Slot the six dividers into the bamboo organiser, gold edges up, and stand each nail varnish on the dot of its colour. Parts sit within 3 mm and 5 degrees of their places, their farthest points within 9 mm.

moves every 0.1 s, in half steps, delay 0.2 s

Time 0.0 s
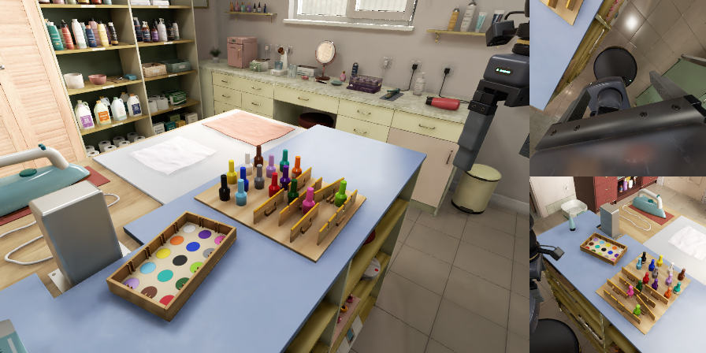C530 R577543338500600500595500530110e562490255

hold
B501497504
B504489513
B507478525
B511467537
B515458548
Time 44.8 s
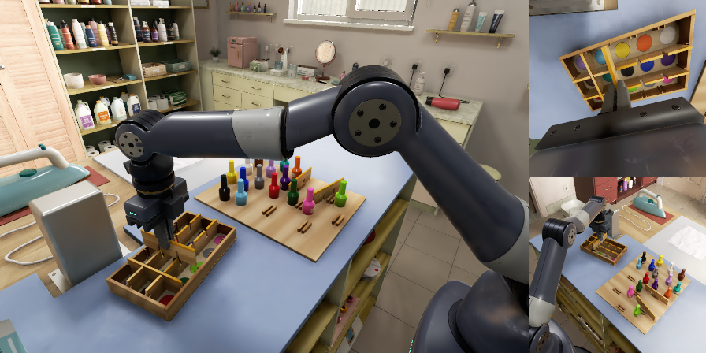C530 R452604360500600500542500591003e533527341

R503518501
R504524499
R504534499
R503540501
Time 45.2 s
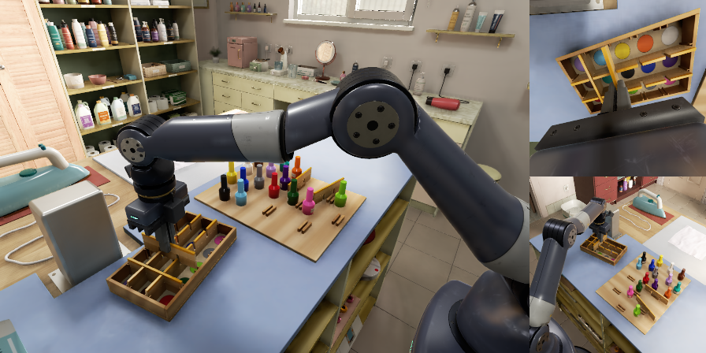C530 R452607360500600500542500591003e533527342

R503542501
R502536499
R502528499
hold
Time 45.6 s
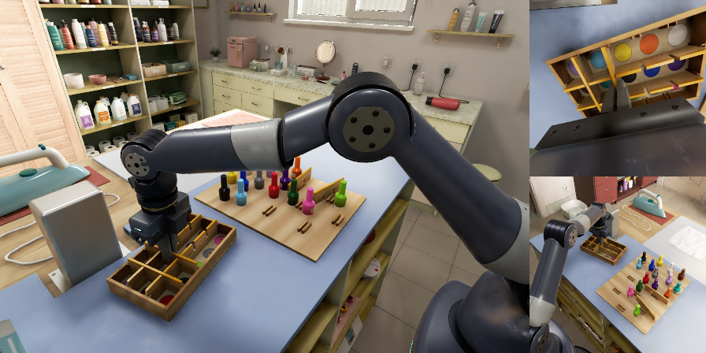C530 R452613360500600500542500591003e532529342

hold
R503510501
R503502501500500500512
hold
R502500499
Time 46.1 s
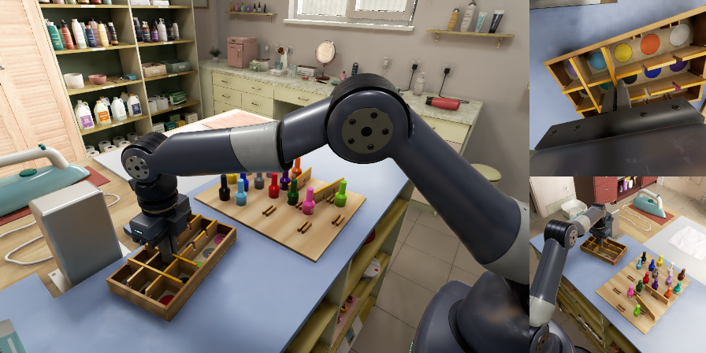C530 R452614360500600500542500591003e532529342

hold
hold
hold
hold
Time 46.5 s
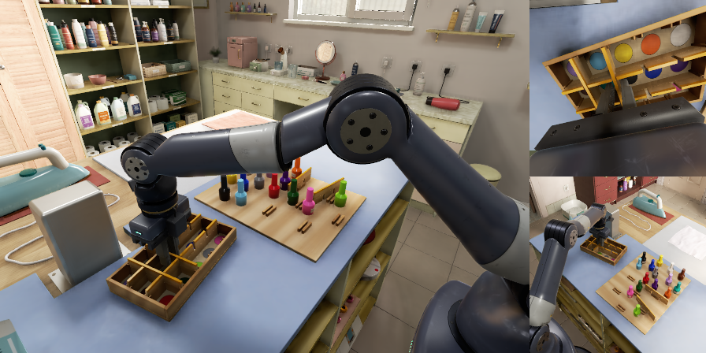C530 R452614360500600500542500591015e532529342

hold
R504498501
R505496502
hold
R504498501
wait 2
R503482501
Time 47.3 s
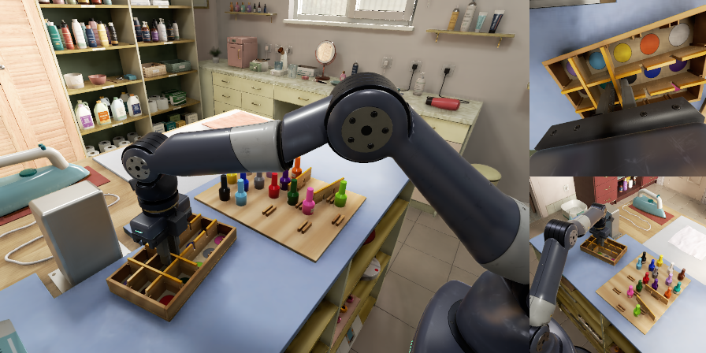C530 R453614360500600500542500591015e532529342

R505462502
R515434507
R531414517498498501500
R551420531498490501500
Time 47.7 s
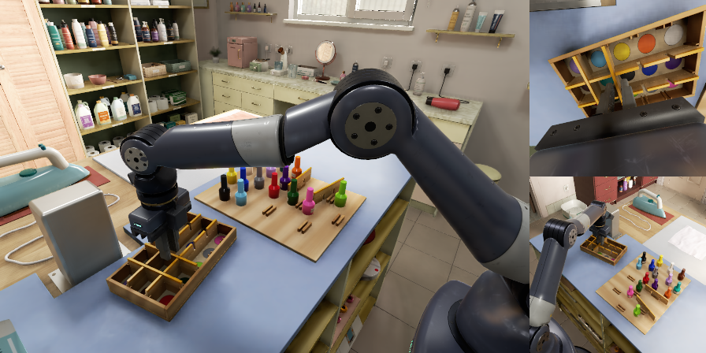C530 R453609360500600500542500591015e533528342

R569438542500480500500
R580460547500472500500
R583476550500466500500
R584490553500464500500
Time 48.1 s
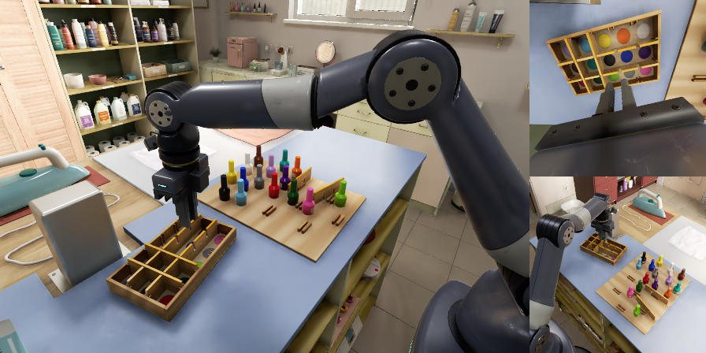C530 R465593367499600500532500595015e543516343

R585496555501464497500
R580498555501464497500
R574498555500462500500
R570498556500462500500
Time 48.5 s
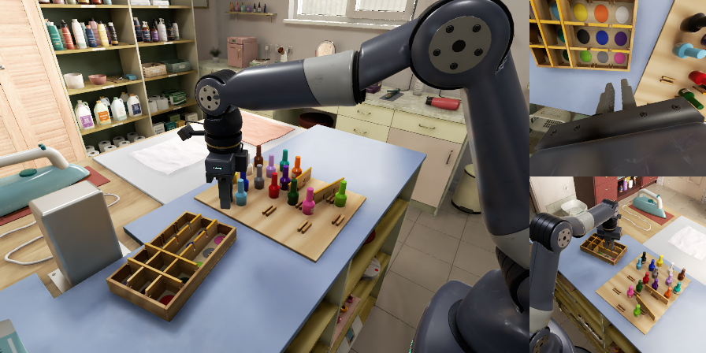C530 R483591379500600500506500600015e556507346

R567500559500464500500
R561500561500464500500
R558498563500464500500
R556498565502464499500
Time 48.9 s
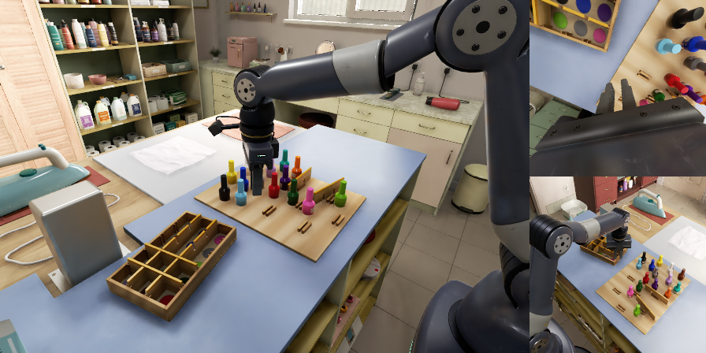C530 R497591392500600499477501597015e564503350

R554498570502464499500
R551500575500464500500
R551500580500464500500
R550500582502462499500
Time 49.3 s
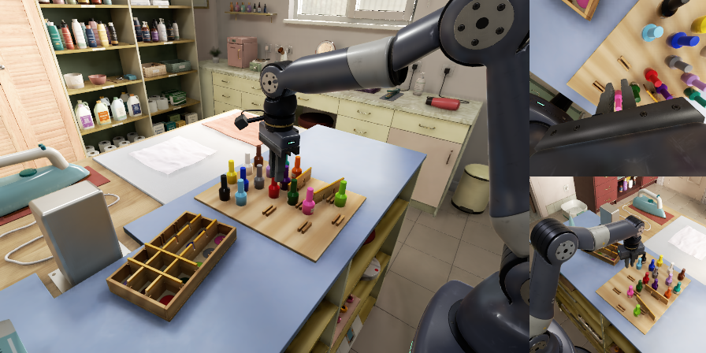C530 R509591407500600499452500588015e570502355

R548504585502462499500
R545512582500464500500
R545522580500466500500
R539542571502476499500
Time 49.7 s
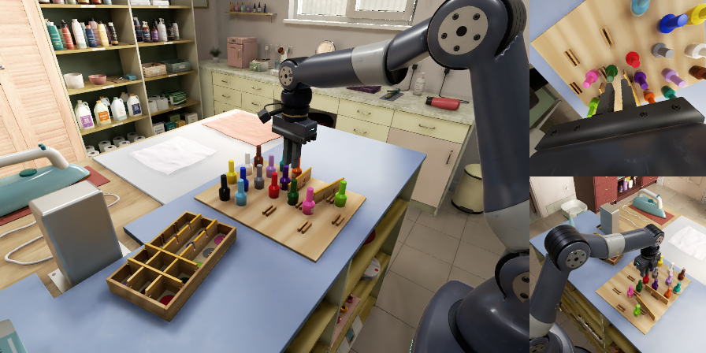C530 R520592426500600500429500570015e572505363

R533558558
R521554535501498502500
R509540514
R503520501
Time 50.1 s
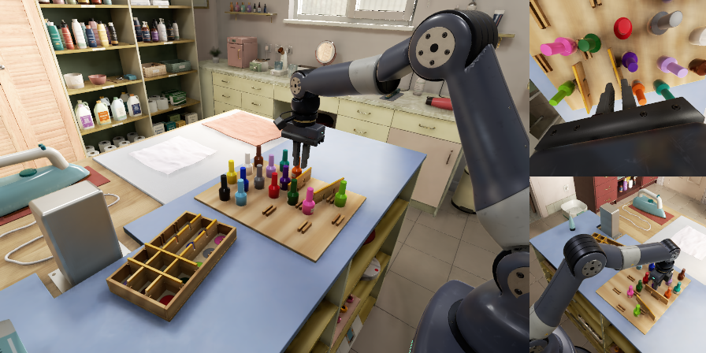C530 R528603440500600499420501560015e572511374

R502504499502500499500
hold
hold
hold
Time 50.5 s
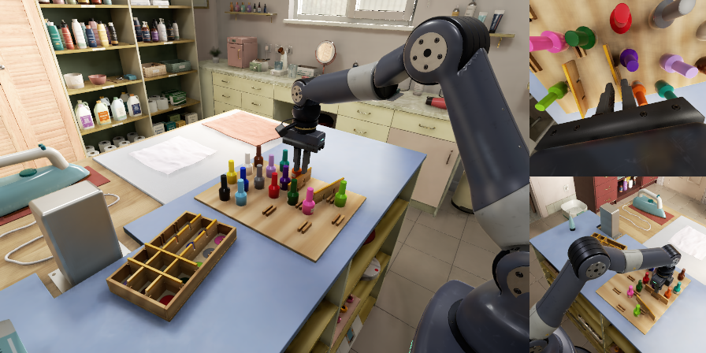C530 R528606441500600500420500559015e571513376

hold
R499500498
R499500496
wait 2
R502498499
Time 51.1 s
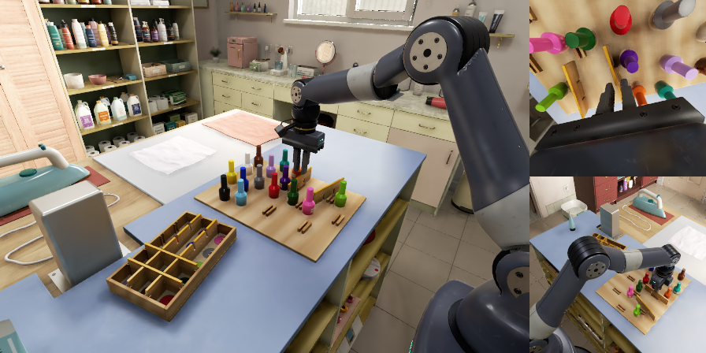C530 R528607441500600500420500560015e571513376

hold
R504506499
R506520498
R506530498
R504530499
R502520499
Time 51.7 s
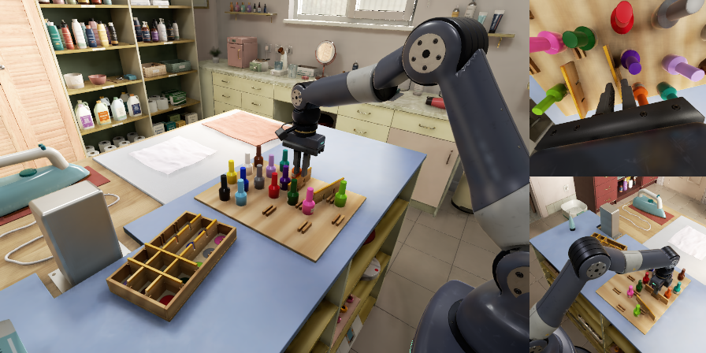C530 R528610440500600500420500560015e571513377

R502508499
hold
hold
R501498497500500500485
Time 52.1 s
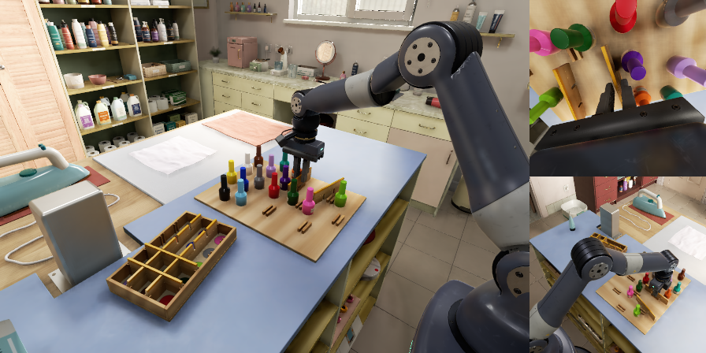C530 R528613440500600500420500560015e570515378

hold
hold
hold
hold
hold
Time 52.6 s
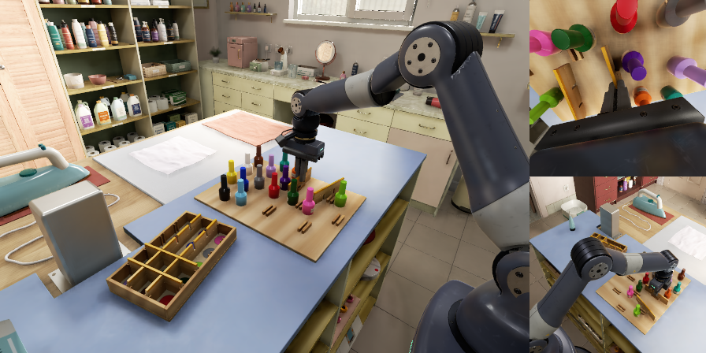C530 R528613440500600500420500560003e570515378

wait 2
R502482499
R499460498
R489434487
R476418474
R462424458500510500500
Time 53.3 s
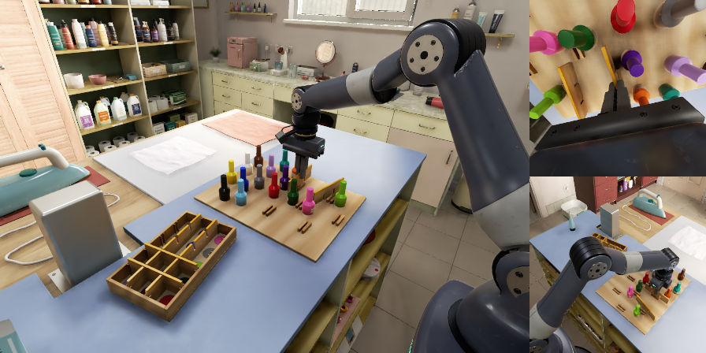C530 R528609440500600500420500560003e571513377

R452446447500522500500
R444464443500530500500
R445478445498534501500
R447488444498536501500
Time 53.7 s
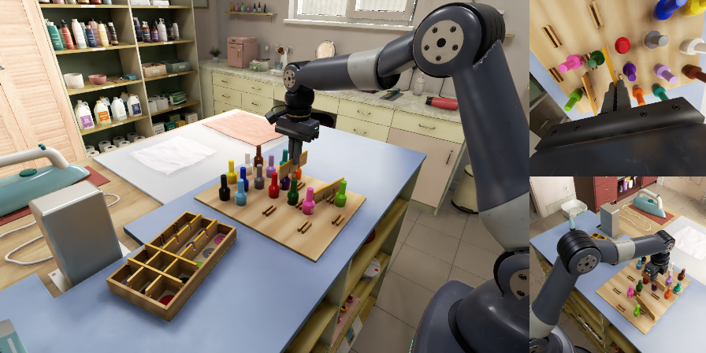C530 R520594432500600500425500566003e571508369

R444494443500536500500
R444496441500536500500
R444498441500538500500
R446500442498538501500
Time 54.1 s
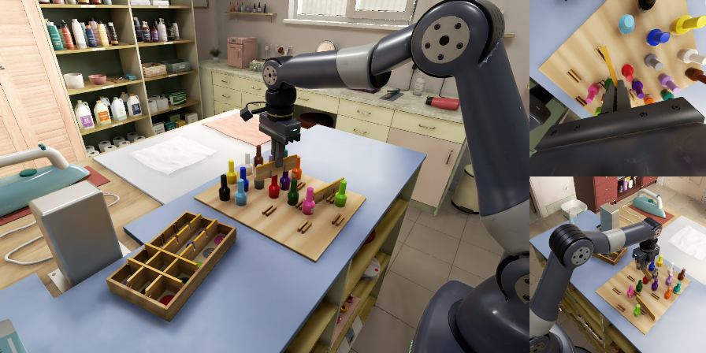C530 R507591420500600500445500583003e566507363

R447500444498536501500
R448498446500536500500
R448498446500538500500
R450498447501538502500
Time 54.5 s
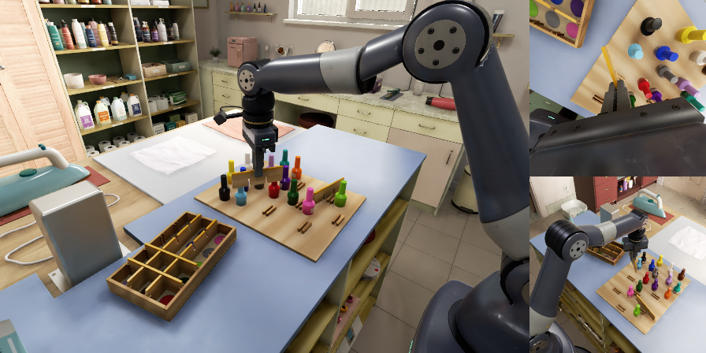C530 R495591407500600500471501596003e560509359

R453500451501536502500
R453502451500536500500
R453502451498538501500
R454502452498538501500
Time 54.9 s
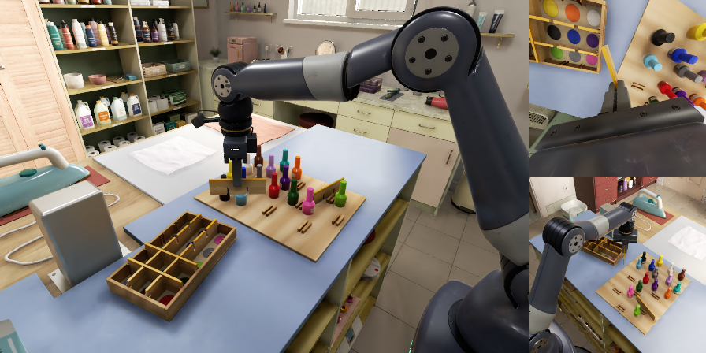C530 R483591396500600500498500600003e555511355

R454504452500538500500
R454508452500538500500
R453510451500534500500
R444520443501520502500
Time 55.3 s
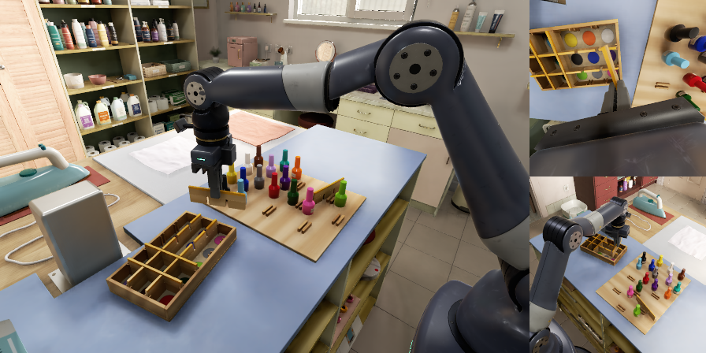C530 R472592385501600500527500596003e548514351

R441530440501506502500
R460534457
R482530479
R495516493
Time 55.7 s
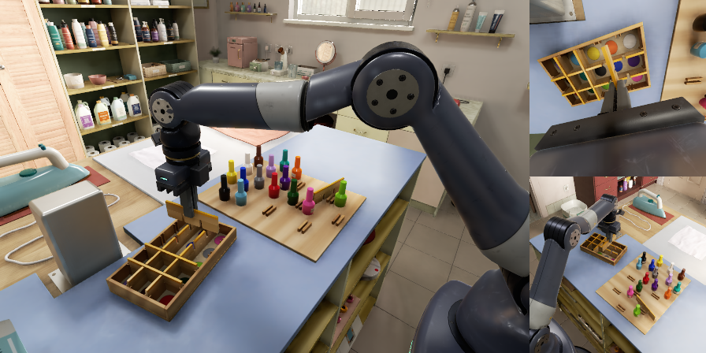C530 R460597373500600500542500591003e539521347

hold
hold
hold
hold
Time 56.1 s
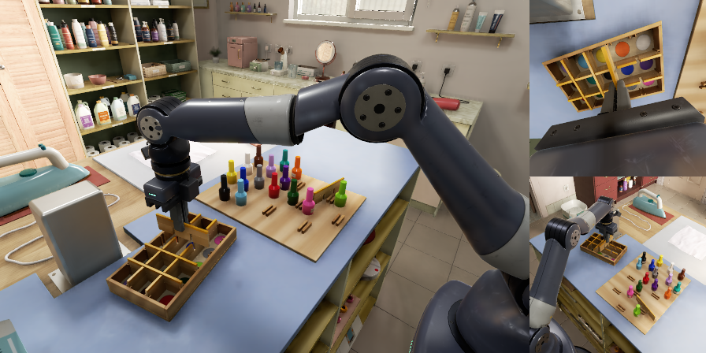C530 R457602370500600500542500591003e537524346

hold
R505496502
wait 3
R504502501500502500504
R504506501
R504510499
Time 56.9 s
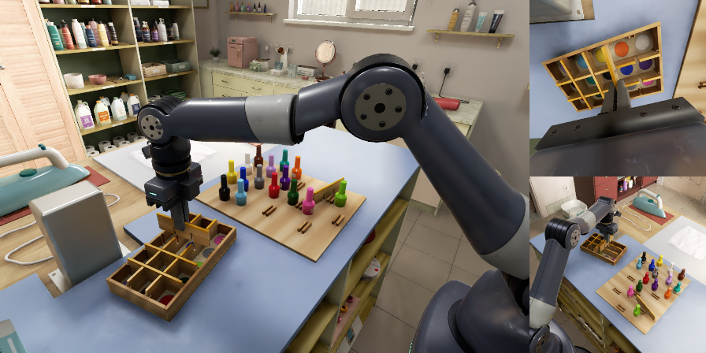C530 R457601370500600500542500591003e537524346

R502512499
R502514499
R504516501
R504516501
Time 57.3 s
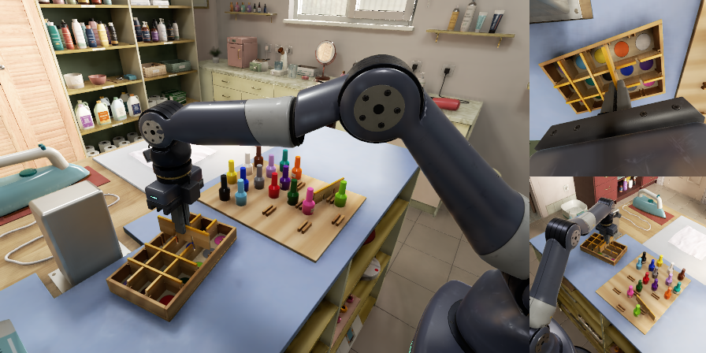C530 R457604370500600500543500590003e537524346

R503518501
R503522501
R504528501
R504536501
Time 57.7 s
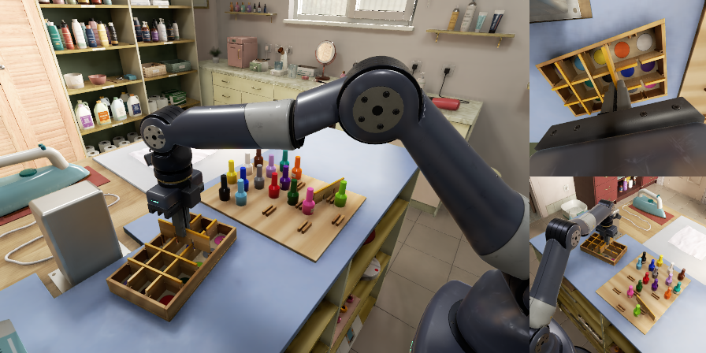C530 R457606370500600500543500590003e536525346

R504540501
R503540501
R504534501
R504522501
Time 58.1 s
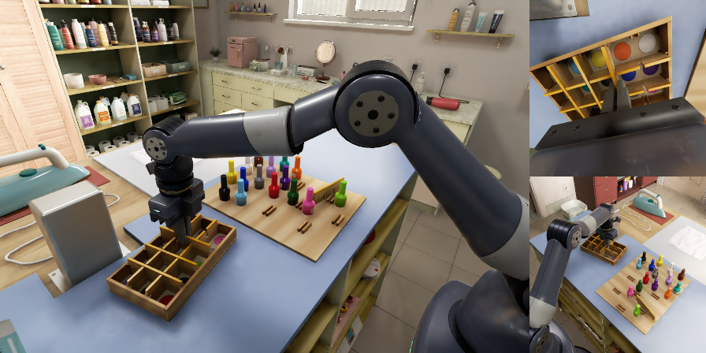C530 R457612370500600500543500590003e535526347

hold
hold
R504510501
R504502501499500498512
R504500501
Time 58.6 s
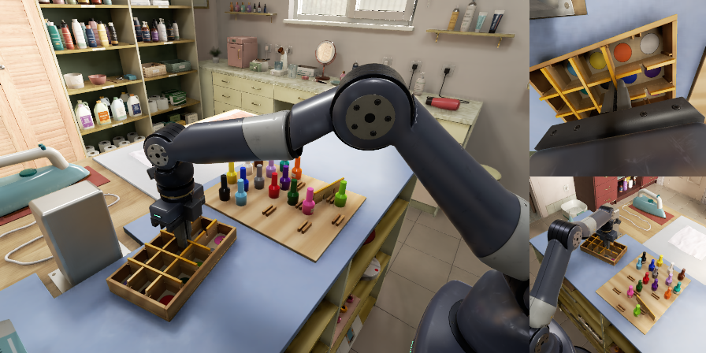C530 R457614370499600500543500590003e535527347

hold
hold
hold
hold
R502480499
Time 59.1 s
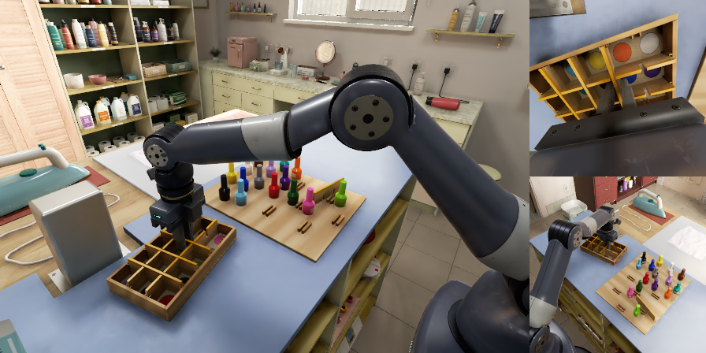C530 R458614370500600500543500590015e535527347

R507458502
R524434513
R543424525500496500500
R567434540500484500500
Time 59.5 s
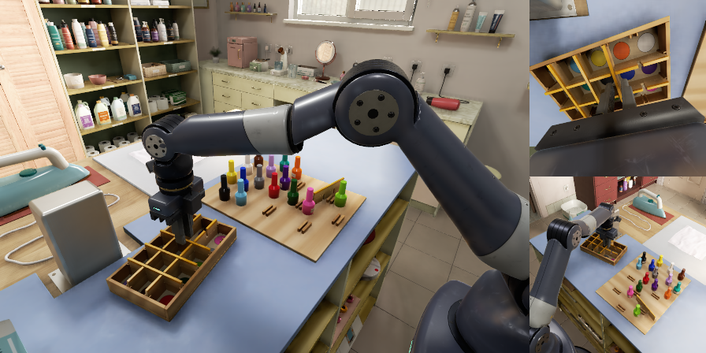C530 R458608371500600500543500590015e536526347

R585458551500470500500
R594480558500464500500
R595492560500464500500
R597498560500464500500
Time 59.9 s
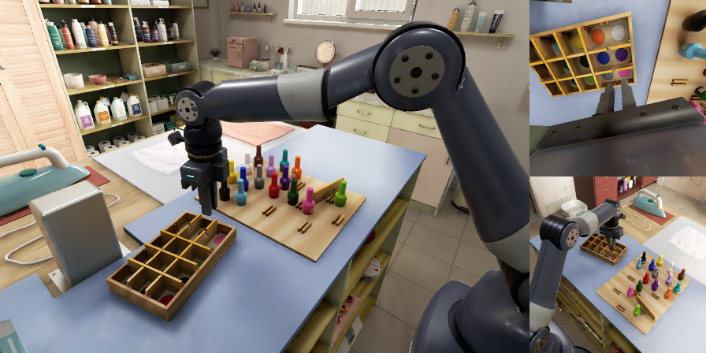C530 R473596380500600500528500596015e547514349

R594498558500464500500
R592498557500462500500
R589500556500462500500
R587500555502462499500
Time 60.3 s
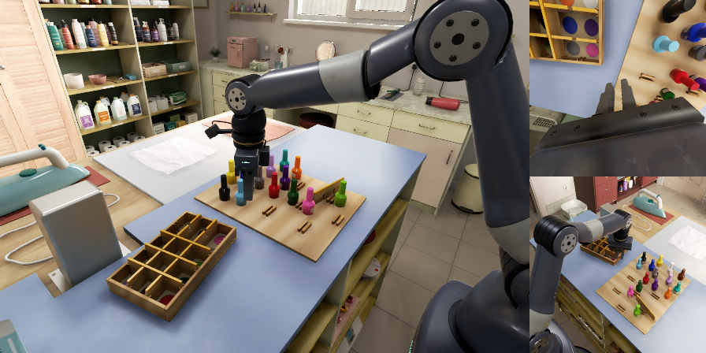C530 R494596393499600500501500600015e560506352

R586500553502462499500
R583500550500462500500
R578502549500462500500
R576504548501462497500
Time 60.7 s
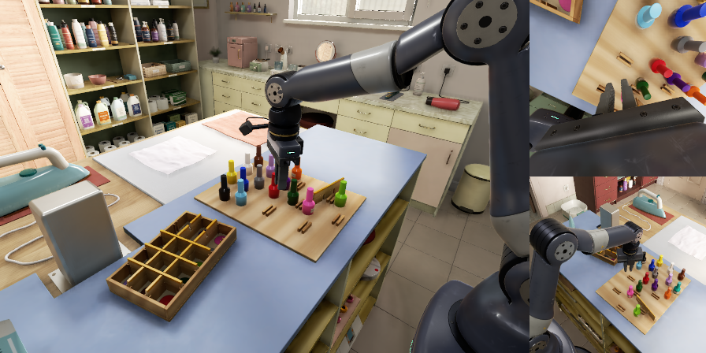C530 R513596405499600500472500596015e570501355

R575506546501462497500
R578508547500462500500
R581512550500466500500
R582522552500480500500
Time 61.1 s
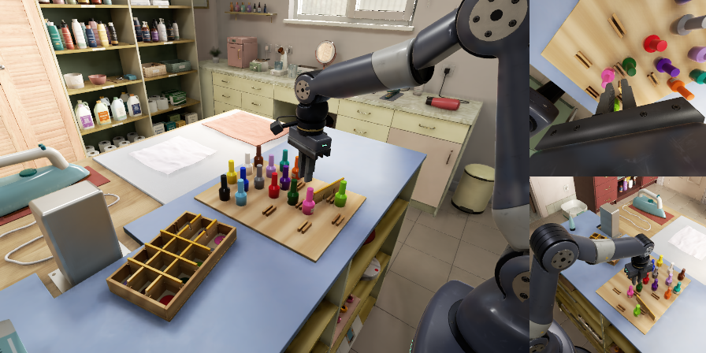C530 R529597416500600500446500584015e577500358

R578532549
R554536534
R529532515502500499500
R510518505
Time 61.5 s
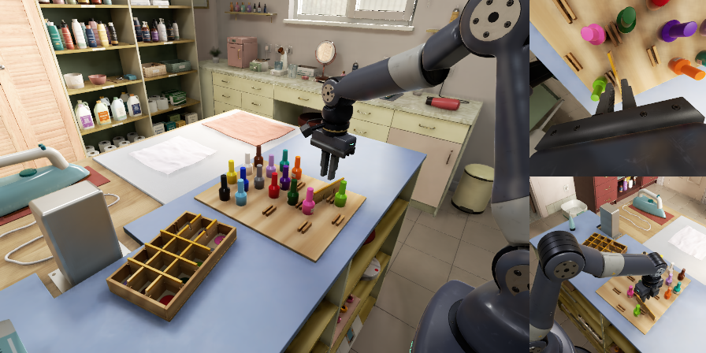C530 R546603427500600499436501577015e583501363

hold
hold
hold
hold
hold
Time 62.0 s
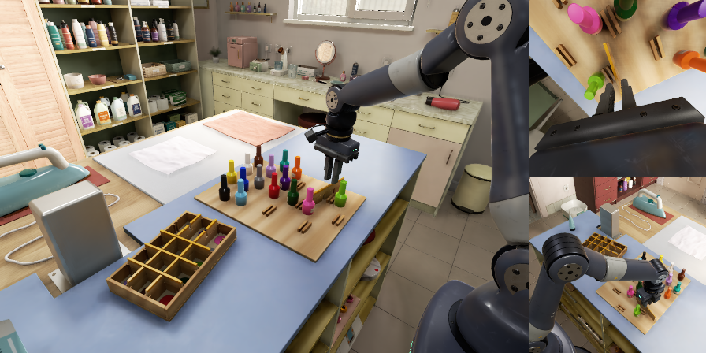C530 R548606428500600500436500577015e583502366

R499500498
hold
R499500498
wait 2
R501514497500498500500
R501528496
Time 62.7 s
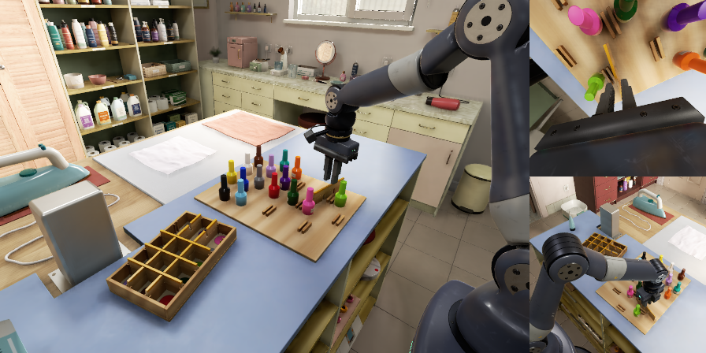C530 R548607428500600500436500577015e583502366

R499532498
R499526498
R501516497
R502504499
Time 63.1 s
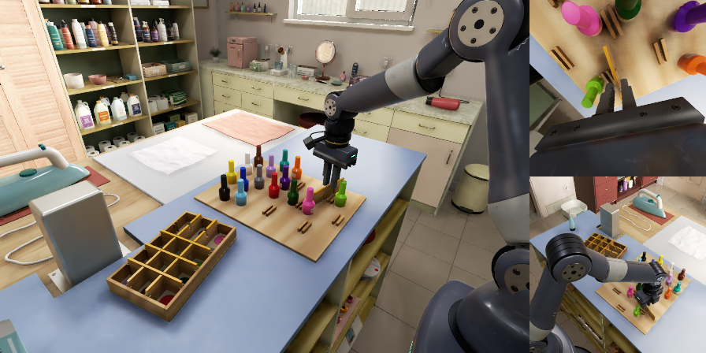C530 R548611428500600500435500576015e582503367

hold
R502498499500500500485
hold
hold
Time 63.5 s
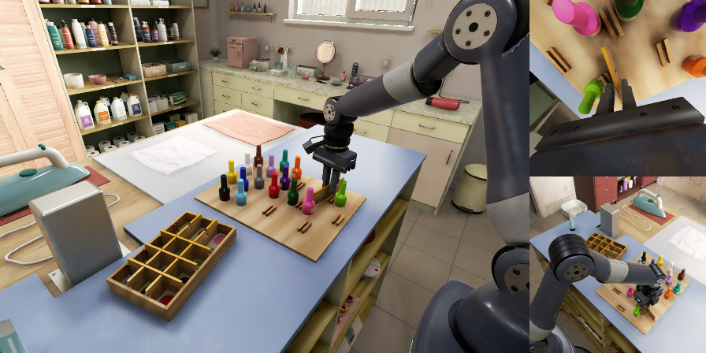C530 R548614428500600500435500576015e581504368

hold
hold
hold
R500482500
R500462500
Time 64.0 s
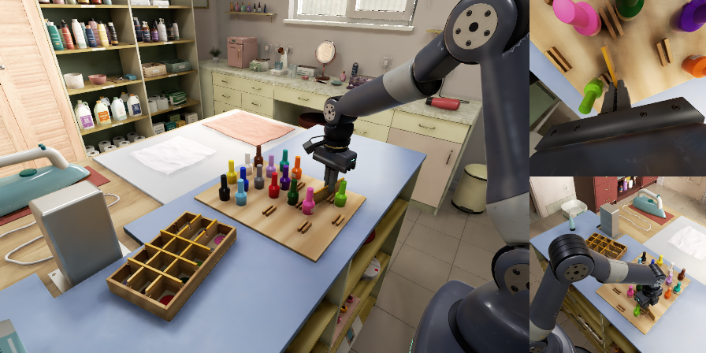C530 R548614428500600500435500576003e581504368

R499434498
R496416495
R475416483500506500500
R452432472500514500500
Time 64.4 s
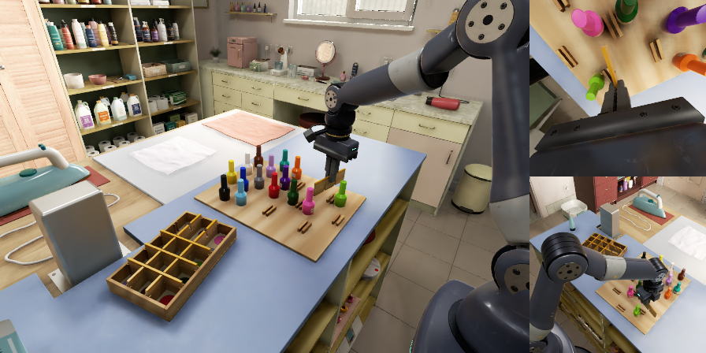C530 R547603428500600500435500576003e583501365

R429462459500522500500
R415488451498530501500
R410498449498534501500
R411500450500536500500
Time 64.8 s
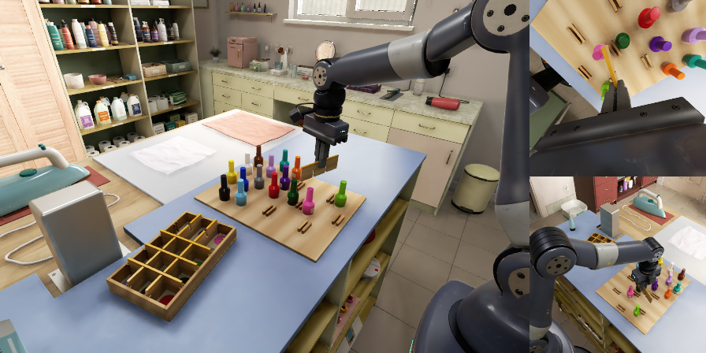C530 R535591421500600500445500584003e582498358

R416500453500536500500
R421498455501536502500
R424498457499536503500
R424498457498536501500
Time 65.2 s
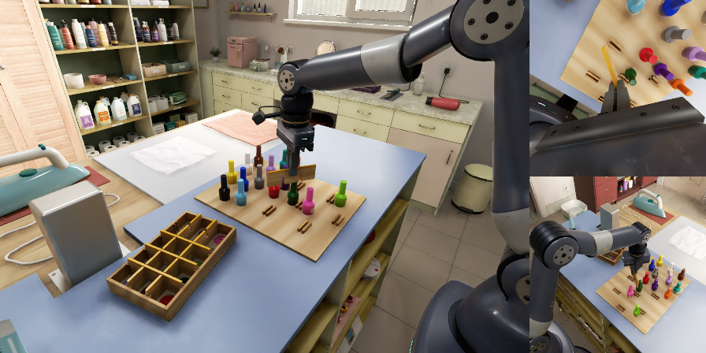C530 R516591410501600500470500595003e574500356

R426500458500536500500
R429500459500536500500
R432502462501536502500
R432502462500536500500
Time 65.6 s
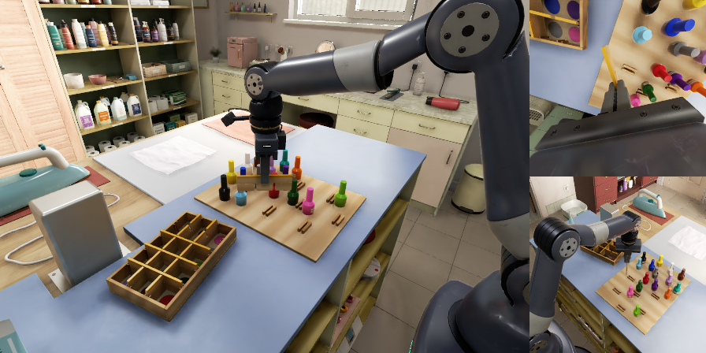C530 R499591400501600500497500600003e565504355

R434502463500536500500
R436506463501536502500
R434508462499536503500
R431512460498532501500
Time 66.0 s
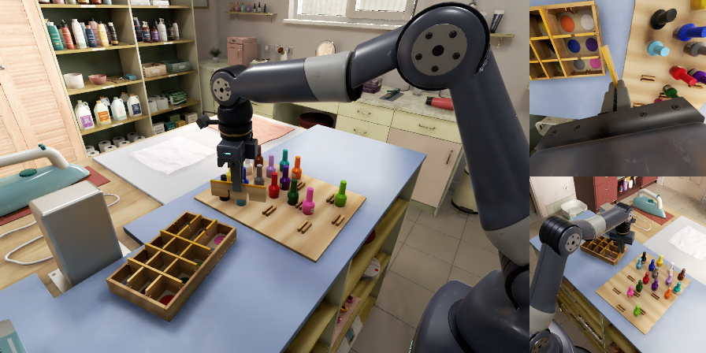C530 R483592392501600500524500597003e556509353

R427522460500520500500
R429530461
R452534472
R478530486
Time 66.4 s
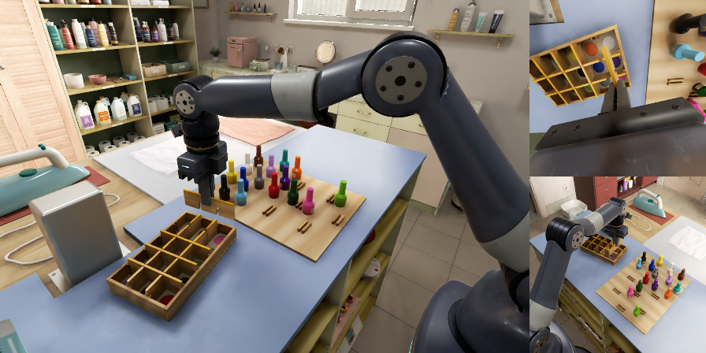C530 R467596383501600500543500591003e545517352

R494516496
hold
hold
hold
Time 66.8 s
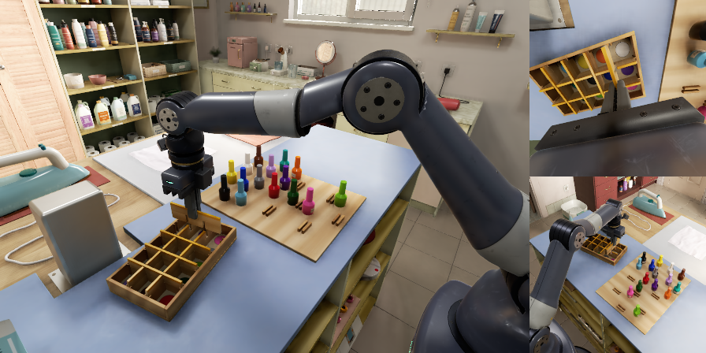C530 R462602380500600500542500591003e539523351

hold
R504498501
R507498502
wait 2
R502496499
hold
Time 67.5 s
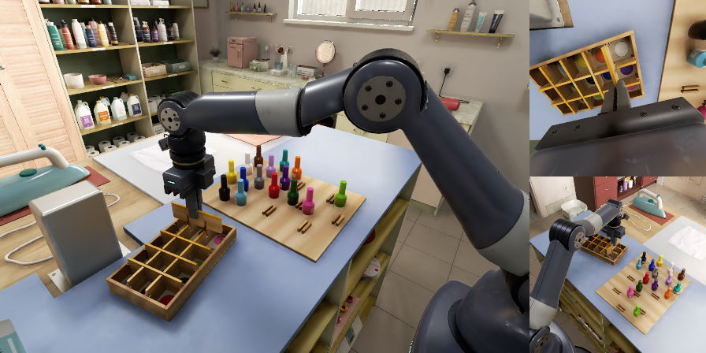C530 R462602381500600500542500591003e540523351

R502500499500500500504
R502504499
R502508499501500502500
R504510501
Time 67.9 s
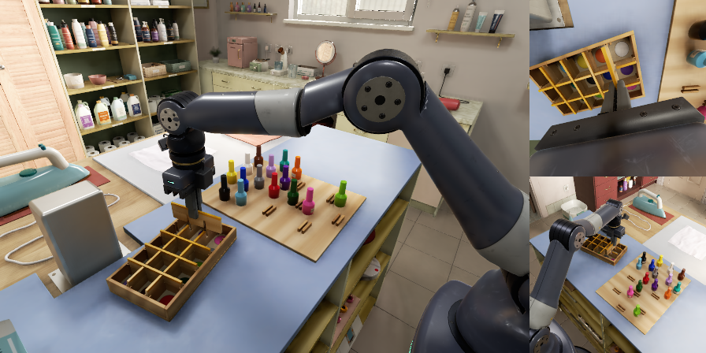C530 R462602381500600500542500591003e539523351

R504512501
R504514501
R502514499
R502516499
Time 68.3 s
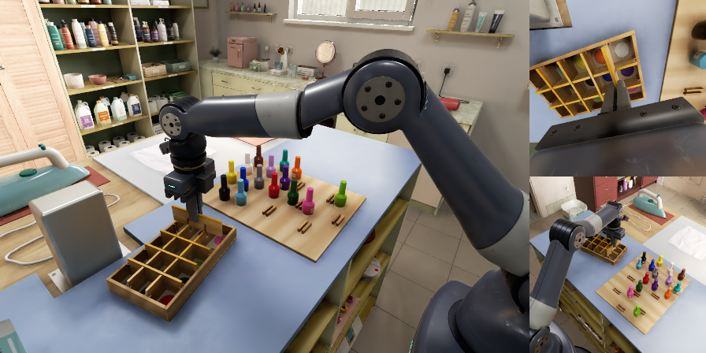C530 R462604381500600500542500591003e539523351

R502520499
R503526501
R503534501
R502542499
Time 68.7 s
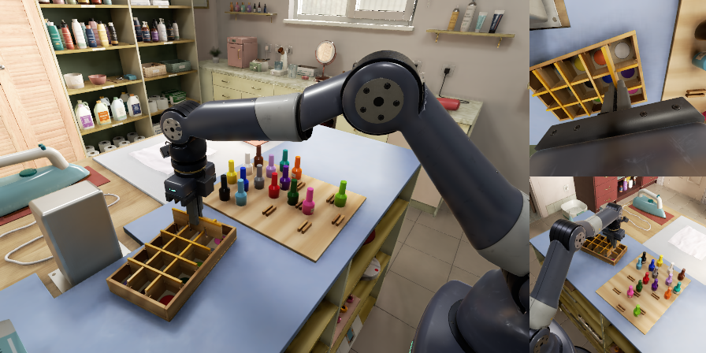C530 R462607381499600500542500591003e539523351

R502542499
R502540499
R502530499
hold
